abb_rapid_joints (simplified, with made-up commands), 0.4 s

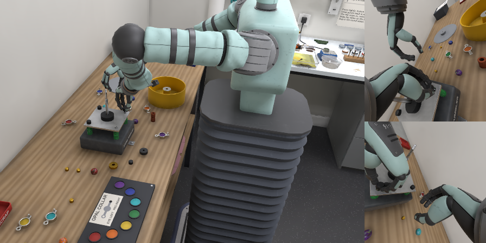R joints 47 27 -44 93 61 -82 46, 515 -37 158, 0 0 -100, 82 57 0, 25, tips 13 21 104, 20 57 105, 5 58 105. L joints 93 39 -117 107 40 -41 105, 448 45 126, 0 0 -100, -82 58 0, 9, tips 13 -28 104, 20 -50 105, 5 -48 105. Torso joints 343. Base. Camera 99 1081 822, 10 -82 -57, -98 -17 7
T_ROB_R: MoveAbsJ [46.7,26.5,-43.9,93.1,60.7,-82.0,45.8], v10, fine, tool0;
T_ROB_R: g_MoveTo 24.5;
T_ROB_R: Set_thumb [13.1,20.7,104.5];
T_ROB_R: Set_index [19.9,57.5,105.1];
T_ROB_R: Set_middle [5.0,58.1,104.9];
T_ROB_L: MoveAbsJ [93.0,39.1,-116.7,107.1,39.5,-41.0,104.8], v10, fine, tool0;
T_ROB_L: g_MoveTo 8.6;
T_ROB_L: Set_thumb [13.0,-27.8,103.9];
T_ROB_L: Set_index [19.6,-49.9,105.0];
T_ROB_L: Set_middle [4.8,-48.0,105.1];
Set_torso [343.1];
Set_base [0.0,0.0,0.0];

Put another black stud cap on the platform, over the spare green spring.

T_ROB_R: g_MoveTo 24.9;
T_ROB_R: Set_thumb [13.0,20.5,105.1];
T_ROB_R: Set_index [19.9,57.3,105.1];
T_ROB_R: Set_middle [5.0,58.1,104.8];
T_ROB_L: MoveAbsJ [91.2,38.5,-116.4,105.8,38.2,-41.1,104.8], v30, fine, tool0;
T_ROB_L: g_MoveTo 0.0;
T_ROB_L: Set_thumb [13.2,-37.7,100.9];
T_ROB_L: Set_index [18.5,-43.8,103.0];
T_ROB_L: Set_middle [5.4,-44.0,103.7];
Set_base [0.1,0.0,0.0];
